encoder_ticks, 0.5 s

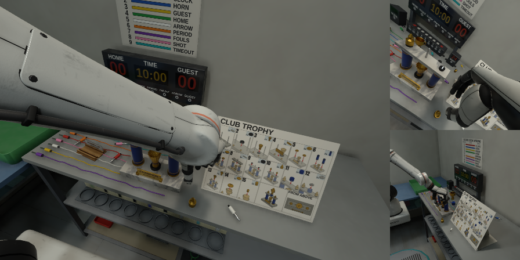R joints 37 -10 139 39 34 -84, 449 -171 182, -1 0 -100, 100 1 -1, 38, tips 21 37 176, 33 96 178, 9 96 177, -14 57 94, -30 55 85. Torso joints 574. Base. Camera 92 -240 634, 77 16 -62, 26 -96 8
2467,1932,3627,2489,2433,1097,38,21,37,176,33,96,178,9,96,177,-14,57,94,-30,55,85,574,0,0,2048

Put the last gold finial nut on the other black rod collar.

2545,2119,3585,2630,2536,635,39,21,37,176,33,96,178,9,97,177,-14,57,94,-30,55,85,574,0,0,2048
